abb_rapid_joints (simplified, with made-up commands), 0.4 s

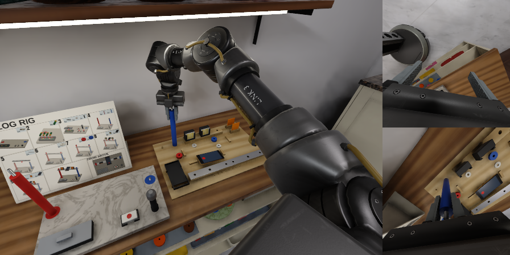R joints 109 21 -140 51 -67 40 -14, 669 -383 180, 0 -1 -100, -71 -70 0, 23. L joints 143 64 -131 136 -81 21 93, 354 411 234, 0 0 -100, 89 46 0, 110. Torso joints 676. Base. Head -38 38. Camera 118 -53 625, 61 -49 -62, -62 -78 0
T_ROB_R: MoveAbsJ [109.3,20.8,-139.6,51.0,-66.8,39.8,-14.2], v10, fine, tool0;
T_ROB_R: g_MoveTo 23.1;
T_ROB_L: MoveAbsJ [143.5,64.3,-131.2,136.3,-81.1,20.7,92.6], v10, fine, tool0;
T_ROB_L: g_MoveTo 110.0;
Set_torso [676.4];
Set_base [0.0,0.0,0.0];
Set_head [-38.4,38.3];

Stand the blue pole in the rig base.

T_ROB_R: MoveAbsJ [115.0,30.2,-128.8,72.0,-63.5,27.0,-12.1], v300, fine, tool0;
T_ROB_R: g_MoveTo 0.3;
T_ROB_L: MoveAbsJ [143.6,64.3,-131.1,136.5,-81.1,20.8,92.9], v10, fine, tool0;
